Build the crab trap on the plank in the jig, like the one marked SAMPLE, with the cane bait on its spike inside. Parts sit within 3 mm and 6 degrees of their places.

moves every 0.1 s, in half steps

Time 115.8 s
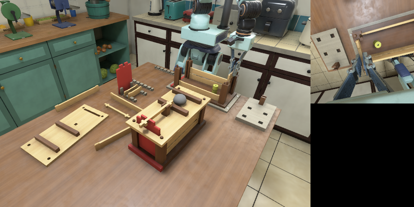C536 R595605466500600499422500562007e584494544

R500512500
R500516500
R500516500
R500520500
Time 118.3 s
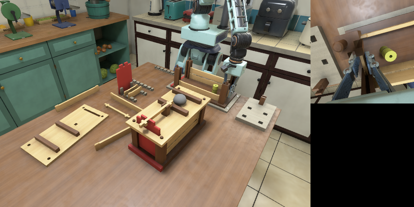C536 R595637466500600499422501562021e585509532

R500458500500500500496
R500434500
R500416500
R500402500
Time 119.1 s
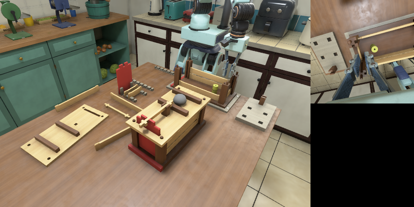C536 R586607467500600499422501563017e580493544

R397506508
R397520508
R395522507
R392522507
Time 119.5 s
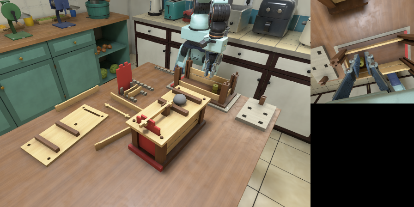C536 R563609469500600499422501562017e570493544

R395522507
R395522507
R394524508
R394524508
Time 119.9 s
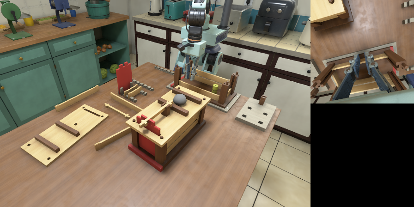C536 R540614471500600500422501562017e558497543

R397522508
R397522508
R395522507
R395522507
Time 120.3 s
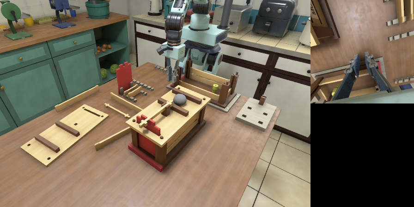C536 R517619473501600500422501562017e547503542

R395524507
R397524508
R395522507
R398522507
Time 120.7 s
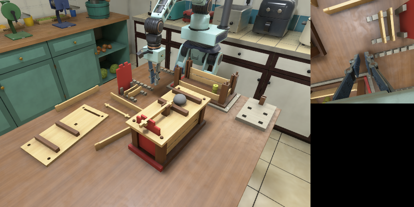C536 R494624475501600500422501562017e534513541

R398522507
R412520507
R431516506
R450510504
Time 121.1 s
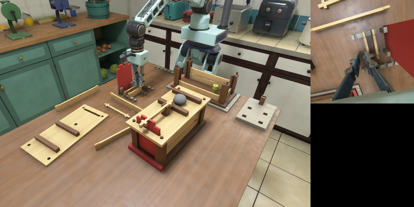C536 R475628477501600500422501562017e524526542

R467506501
R482504501
hold
hold
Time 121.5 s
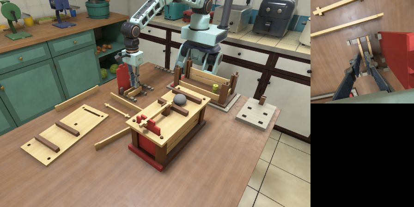C536 R470629477500600500422500562017e522529542

hold
R500514497
R499530496
R500542497
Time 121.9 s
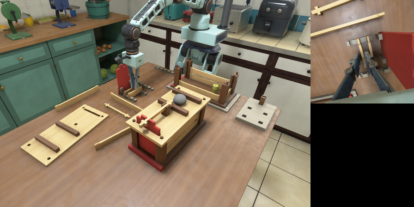C536 R470633477500600500422500562017e522531541

R500542497
R500538500
R500526500
R500514500
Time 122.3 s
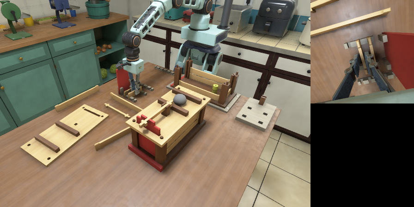C536 R470641477500600500422500562017e521536540

hold
hold
R500500500501500501483
hold
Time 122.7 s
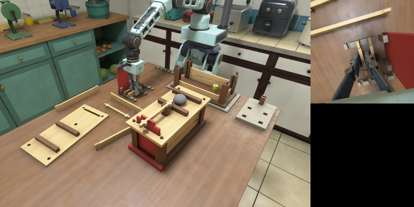C536 R470641477500600500422499562015e521537540

hold
hold
hold
hold
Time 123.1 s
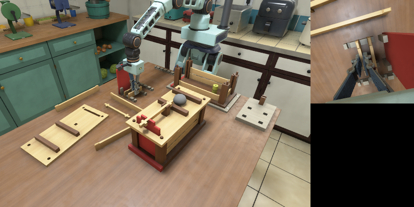C536 R470641477499600500422499562007e521537540

hold
hold
R500482500
R503466500
R516454499
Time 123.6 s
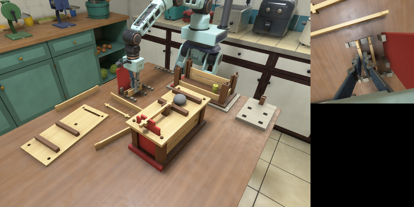C536 R471636477499600500422499562007e522534540

R534456498
R561454494
R586456494
R600462494
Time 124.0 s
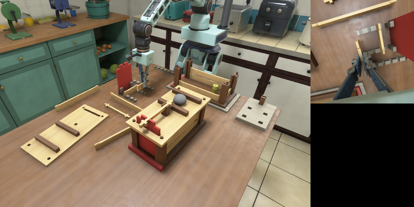C536 R486627475499600500422499562007e529520541

R606468492
R609470492
R609470492
R608472493
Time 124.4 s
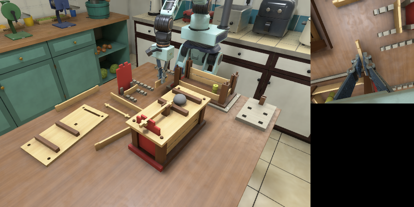C536 R509620473499600500422499563007e542507541

R606472492
R606472492
R608472493
R609472492
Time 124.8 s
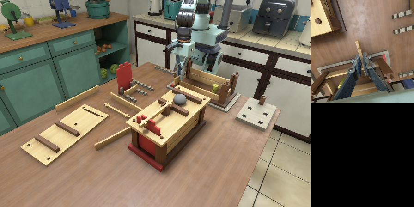C536 R533614471499600500422499563007e554499543

R606472492
R609472492
R609472492
R608472493
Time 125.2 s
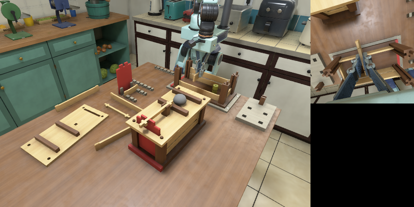C536 R557608469499600500422499563007e566494544

R609472492
R609472492
R606472492
R605474490
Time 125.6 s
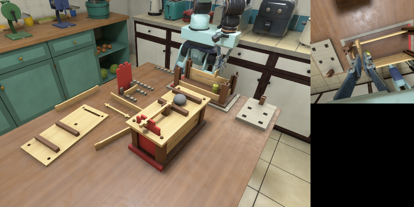C536 R581601467499600500422499563007e577492545

R599480493
R572502494
R544524496
R517532497
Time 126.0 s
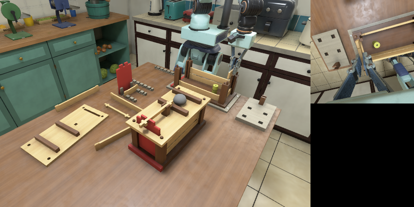C536 R594602466499600500422499562007e584494544

R506528500
R500516500
R499506501500502500500
hold
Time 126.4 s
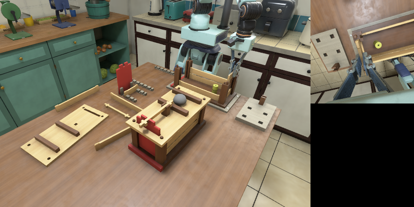C536 R595606466500600500422500563007e584495543

R500500500500500500500
hold
R500504503500500497500
R500508506
R500512506
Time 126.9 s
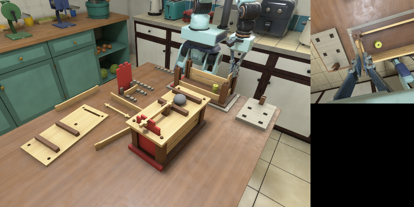C536 R595607466501600500422501563007e584495543

R500514503
R500516500
R500520500
R500532500
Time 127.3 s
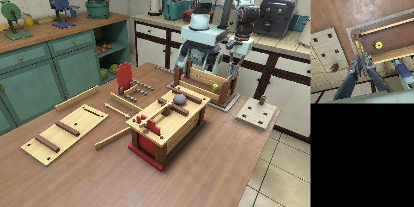C536 R595611467501600500422500563007e584496542

R500544500
R500550500
R500548500
R500544500
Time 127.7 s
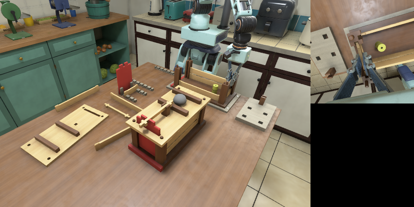C536 R595621467501600500422500563007e584501538

R500536500
R500528500
R500518500
R500510500
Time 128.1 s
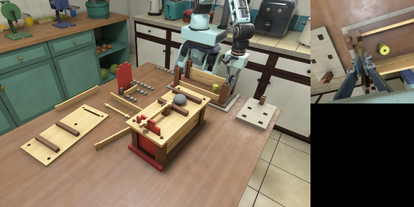C536 R595627467501600500422500563007e584504536

hold
hold
R500502500501498499514
hold
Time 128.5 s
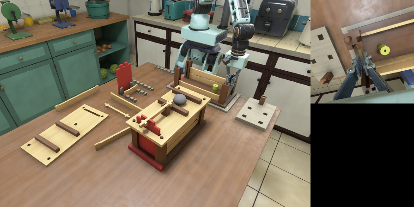C536 R595627467501600500422501563009e584504536

hold
R500500500
hold
hold
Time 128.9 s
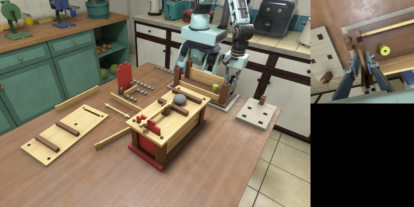C536 R595628467501600500422501562021e584504535

R500480500
R499458501500500500505
R493436501
R480424503
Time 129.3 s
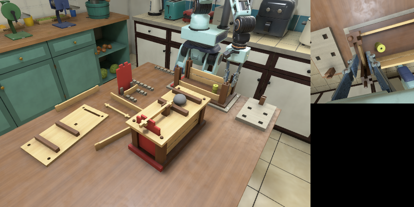C536 R594617467501600500422501562026e583500539

R453426504
R428440506501500501500
R408460506
R398478507503500503500
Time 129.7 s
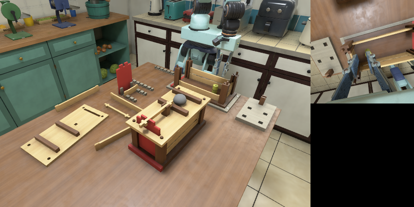C536 R577606468501600500422500563026e577493544

R395492510
R394496508503500503500
R394498508503500503500
R394498508503500503500
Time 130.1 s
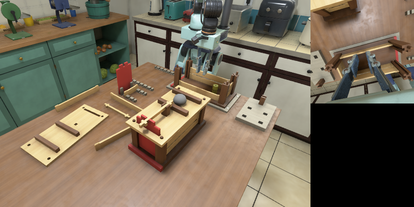C536 R554605470499600502422498562026e567493545

R394498508501500504500
R394498508501500504500
R394498508503502503500
R395498507503502503500
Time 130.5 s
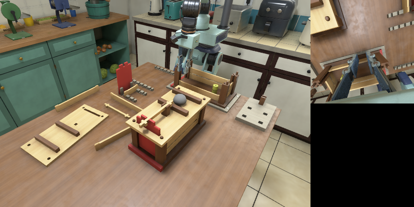C536 R530604473497600504422495563026e558495545

R394498508501500504500
R394498508501498504500
R397498508501500504500
R394500508501500504500
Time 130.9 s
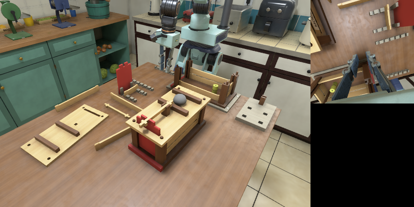C536 R507604475494600505422492563026e548500544

R392498510503500503500
R394498508503500503500
R395502507501500504500
R394506508
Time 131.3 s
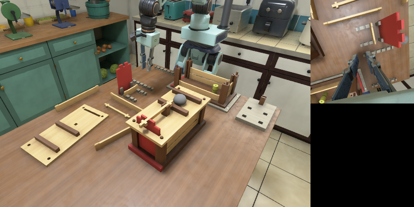C536 R484604477493599507422490562026e537509542

R398518510500500503500
R408536509
R440566508500500503500
R473588507
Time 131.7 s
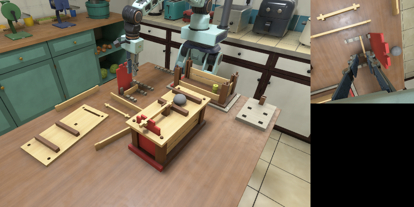C536 R468612479492599508422489562026e526523541

R491584506
R494570506
R496550504
R496534501
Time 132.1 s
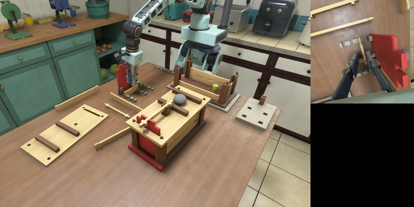C536 R466628480491599508422488562026e525529540

R499518501
hold
hold
hold
hold
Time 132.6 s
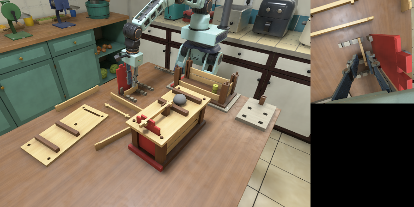C536 R466630480491599508422488562026e524530539

R499514499
R497530500501502501500
R496542501
R496542504
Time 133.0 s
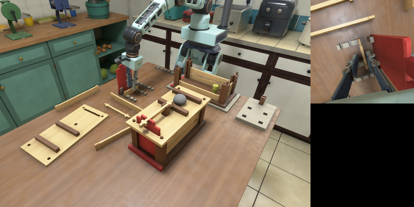C536 R466635480491599508423487563026e524534538

R494536503
R497526503
R500514500
hold
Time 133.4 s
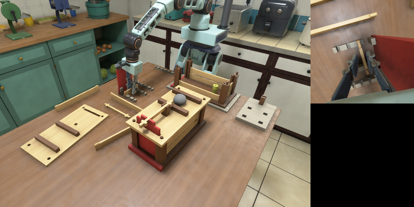C536 R465641481491599508423487563026e523538538

R500500500
R500500500499500501474
hold
hold
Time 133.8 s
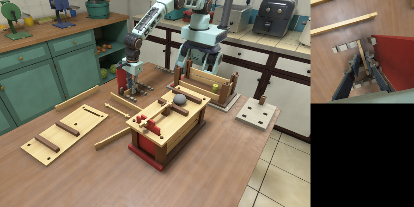C536 R465641481490599508423487563015e523537538

hold
hold
hold
hold
hold
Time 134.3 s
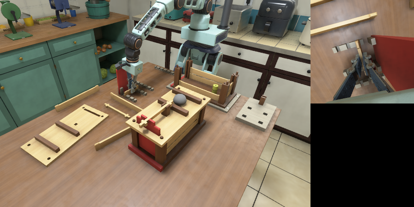C536 R465641481490599508423487563007e523537538

R501484499
R503466497
R506448494
R510442496
